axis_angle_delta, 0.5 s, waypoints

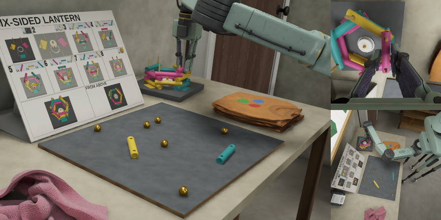R 719 -214 99, 0 0 -100, -99 11 0, 20. Base. Camera 312 1091 415, 31 -89 -33, -93 -36 8

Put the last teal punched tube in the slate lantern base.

position: 0.0 0.0 1.1; gripper: 2.5
